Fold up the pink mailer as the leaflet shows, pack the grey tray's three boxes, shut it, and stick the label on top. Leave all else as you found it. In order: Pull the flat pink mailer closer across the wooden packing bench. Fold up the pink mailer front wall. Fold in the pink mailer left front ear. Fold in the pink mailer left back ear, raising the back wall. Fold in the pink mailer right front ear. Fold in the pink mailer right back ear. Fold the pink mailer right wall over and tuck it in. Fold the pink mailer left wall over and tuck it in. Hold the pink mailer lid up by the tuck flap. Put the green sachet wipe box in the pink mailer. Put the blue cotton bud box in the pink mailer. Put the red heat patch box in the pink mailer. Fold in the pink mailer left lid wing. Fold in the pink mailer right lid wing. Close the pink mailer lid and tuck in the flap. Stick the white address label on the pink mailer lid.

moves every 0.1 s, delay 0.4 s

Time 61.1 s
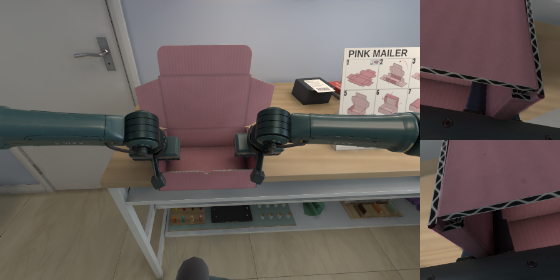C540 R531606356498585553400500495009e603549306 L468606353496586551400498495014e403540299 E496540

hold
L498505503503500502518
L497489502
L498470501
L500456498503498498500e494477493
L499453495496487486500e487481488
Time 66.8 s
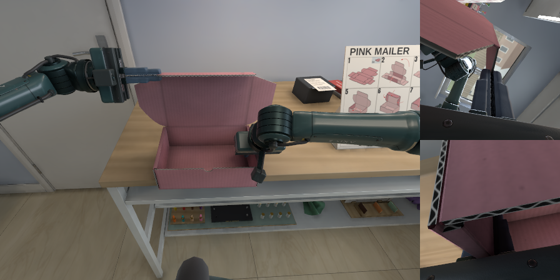C540 R531604356497585553400500495009e603548305 L474548359600500504499400508002e390553287 E496540

L500513512551498502500
L500511512545498502500
L500507510531499501500
L501503505514499500500
L501496497485500499500
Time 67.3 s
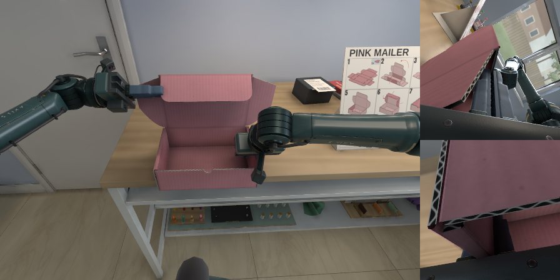C540 R531605356497585553400500495009e603549305 L474558362600501505504438421002e395564289 E496540

L501490490458500497500
L502486488446500497500e485482492
L501484489445500497500e487479495
L501483493446501497500e491479497
L500483496448501497534
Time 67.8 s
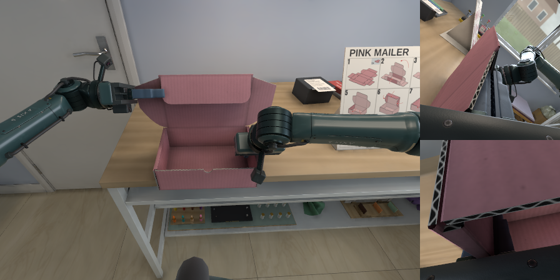C540 R531605356497585553400500495009e603549305 L474558362600500505504437423002e395564289 E496540

L500487498460501498500
L500493499474501498500
L499496501486501499500
L497498501494500500500
L498499500498500500500
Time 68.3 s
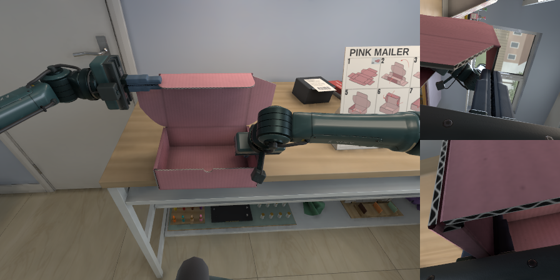C540 R531605356497585553400500495009e603549305 L474549359600500506500400506010e390554287 E496540

hold
hold
hold
hold
L484500500
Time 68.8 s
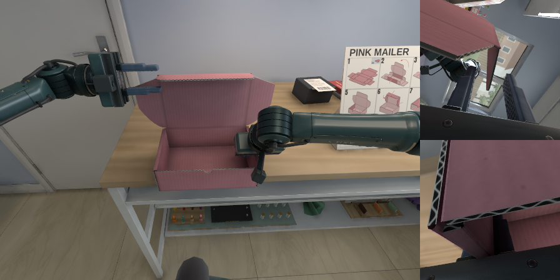C540 R531605356497585553400500494009e603549305 L474548359600500505499402520036e390552287 E496540

R501502501 L468500498
R507502508500499500500 L462500492
R514502516500497500500 L466500485503501501500
R520502523500496500500 L475501471518507507500
R523502528500496500500 L482503458534514513500e485490480
R524502530500496500500 L485505454542516516500
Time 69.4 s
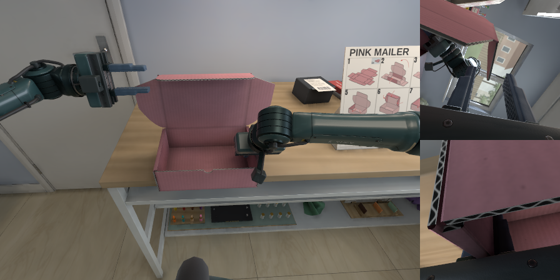C540 R532605357497585553400500493009e604549304 L463548357600500506499402519036e386552283 E496540

R526502532500495500500 L484507453544517517500
R527502533500495500500 L482508453544517517500
R528502533500495500500 L481508454544517517500
R526502530500495500500 L481509454544517517500
R524503528500495500500 L482509454544517518500
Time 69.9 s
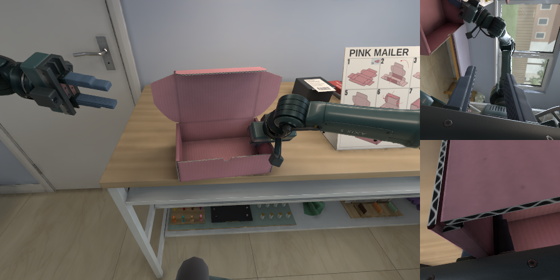C540 R543605371492585552401500485009e609548301 L452550336597524491519410460036e377549270 E496540

R520503525500496500500 L482509454544517518500
R516503520500497500525 L483508458540516516500
R510502512 L489506474524511510500
hold
R501501503500500500500 L500500501500501500500
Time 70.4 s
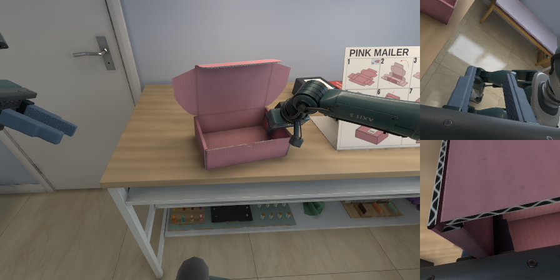C540 R555605387487585551403500475009e609549300 L441555311579561499516478404036e368545246 E496540

L501500501
hold
hold
hold
R500498499
